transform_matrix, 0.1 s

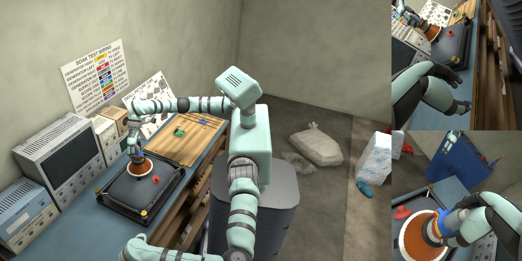R 533 70 1040, -5 0 -100, 13 99 -1, 45, tips 12 9 105, 20 67 105, 5 67 106. L 378 465 953, -1 0 -100, -37 93 0, 36, tips 13 -15 104, 20 -63 106, 6 -64 105. Base. Camera 133 874 1868, 12 -77 -63, -99 -16 0
right matrix: -0.990 0.127 -0.055 0.533 0.127 0.992 -0.001 0.070 0.054 -0.008 -0.998 1.040; gripper: 0.045; thumb: 0.012 0.009 0.105; index: 0.020 0.067 0.105; middle: 0.005 0.067 0.106
left matrix: -0.927 -0.374 -0.007 0.378 -0.374 0.927 -0.002 0.465 0.007 0.001 -1.000 0.953; gripper: 0.036; thumb: 0.013 -0.015 0.104; index: 0.020 -0.063 0.106; middle: 0.006 -0.064 0.105
base: 0.000 0.000 0.000

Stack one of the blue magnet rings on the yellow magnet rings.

right gripper: 0.051; thumb: 0.012 0.005 0.105; index: 0.020 0.071 0.105; middle: 0.005 0.071 0.106
left matrix: -0.927 -0.374 -0.007 0.378 -0.374 0.927 -0.001 0.465 0.007 0.002 -1.000 0.953; middle: 0.005 -0.064 0.105
